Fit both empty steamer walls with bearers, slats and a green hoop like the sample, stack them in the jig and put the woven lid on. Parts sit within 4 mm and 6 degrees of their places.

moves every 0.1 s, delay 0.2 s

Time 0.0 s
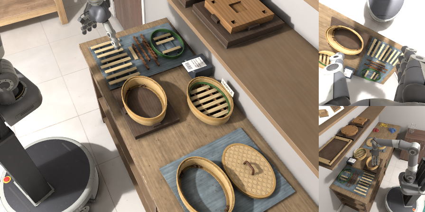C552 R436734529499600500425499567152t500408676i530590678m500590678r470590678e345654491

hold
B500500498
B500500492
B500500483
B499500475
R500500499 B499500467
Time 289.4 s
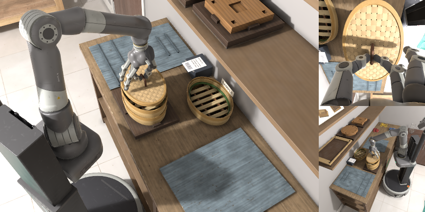C552 R480768500500600500409500458005t500485676i530595676m500513678r470594676e409657445

hold
hold
hold
R500499500
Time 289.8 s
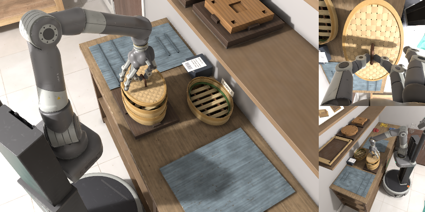C552 R481768500500600500409500458005t500485676i530595676m500513678r470594676e409657445

hold
hold
R498506504494500496500e486508522
R497512508488500492500e471518544
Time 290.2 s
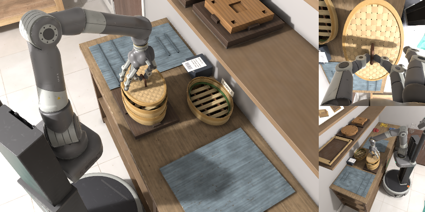C552 R481768500500600500409500458005t500485676i530595676m500513678r470594676e409657445

R497512509490500493500e473518539
R499508504e485511521
R501504499e493506510
R500502501e494504507
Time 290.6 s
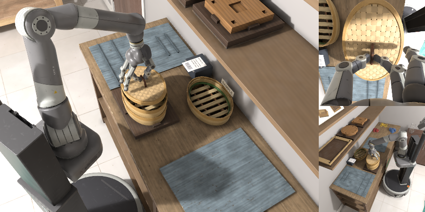C552 R479773503509599488410503457005t500485676i530595676m500513678r470594676e401663458

R498502504501500500500e495504506
R499502502502500500500e496503504
R501503498503500501500e498501501
R501505497504500502500e501500500
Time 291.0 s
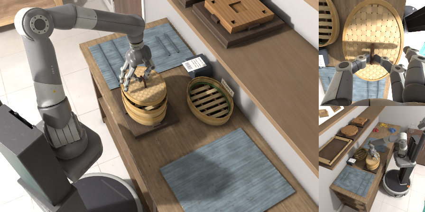C552 R479774504508599489410503458005t500485676i530595676m500513678r470594676e398665462

R501506497504500502500e502500500
R501506497504500502500e502500500
R501505496504500502500e502499500
R501503496504500502500e501499499
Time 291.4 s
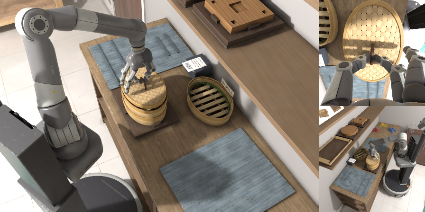C552 R480776503506600494409503458005t500485676i530595676m500513678r470594676e398666463

R501501498503500501500
hold
hold
hold
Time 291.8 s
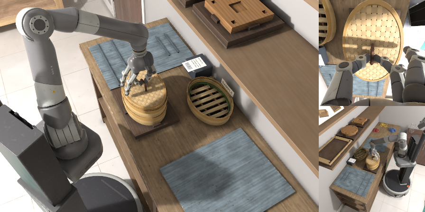C552 R480778501504600500409503458005t500485676i530595676m500513678r470594676e398665462

hold
R500501500t500508497i500502499m500486494r500502499e498503504
R500503500i500503499r500503499e496505507
Rt500503499i500501500m500495498r500501500e497503505
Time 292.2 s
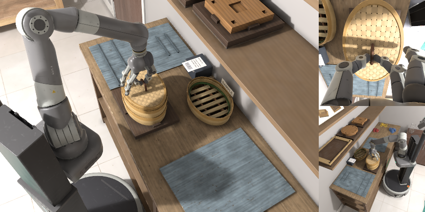C552 R480778502504600500409503458005t500485676i530595676m500513678r470594676e398665462

Rt500499500i500499501m500501500r500498501
Rt500497500m500503500
Rt500496500m500503500
Rt500496500i500499500m500504500
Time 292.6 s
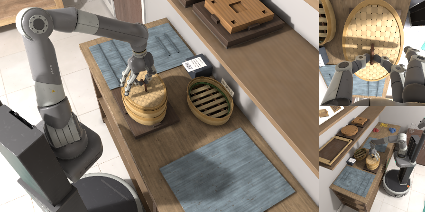C552 R480778502504600500409503458007t500484676i530596676m500514678r470595676e397666464

Rt500493500i500514492m500507500r500515492
Rt500494500i500520488r500522487
Ri500522486r500523485
Ri500516489m500502500r500515489
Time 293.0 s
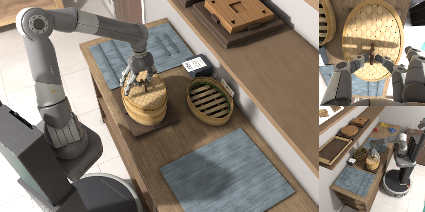C552 R480778502504600500409503458019t500478676i530602672m500520678r470602673e397667464

R500499500t500496500i500510492m500504500r500510493
R500489499t500488500i500505496m500512500e494501500
R499477498t500481500i500502498m500519500r500503497e487502500
R494467492t500481500i500504496m500519500e480501496
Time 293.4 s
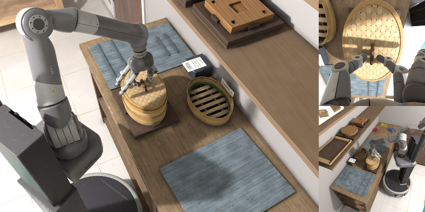C552 R480778501504600500409503458028t500474676i530622660m500524678r470622659e397666464

R488461485500500501500i500503497r500501499e477497485
R480464476499500502500i500503497e471499484
R475469469499500503500i500504496e464506491
R475476471t500498500e467506491
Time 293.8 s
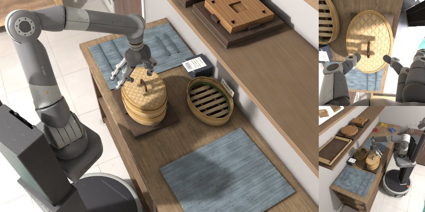C552 R477762497503600500409503458066t500455676i530622660m500544678r470624657e389666460

R478482474499500502500
R484491479
R490498486499500502500
R494501494
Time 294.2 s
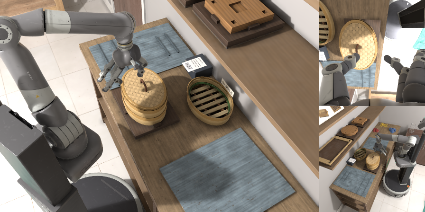C552 R467752485502600501410502457069t500453676i530622660m500545678r470624657e374668454

R498501498
hold
hold
hold
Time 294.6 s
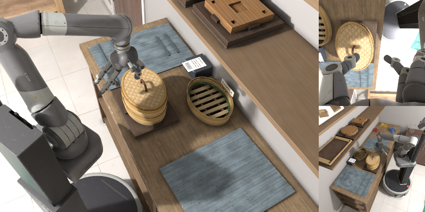C552 R464753482500600500410500457069t500453676i530622660m500545678r470624657e371668453

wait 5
R501501500
hold
hold
hold
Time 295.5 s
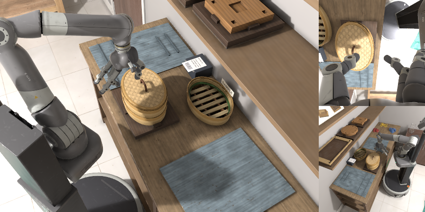C552 R465753482500600500410500457069t500453676i530622660m500545678r470624657e371668453

hold
hold
hold
hold
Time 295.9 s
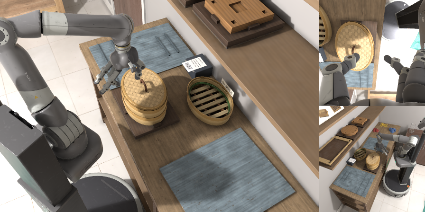C552 R465753482500600500410500457069t500453676i530622660m500545678r470624657e372668453

hold
hold
hold
hold
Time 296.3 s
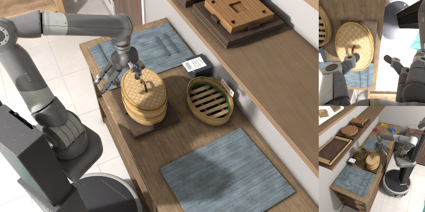C552 R465753482500600500410500457069t500453676i530622660m500545678r470624657e372668453

done
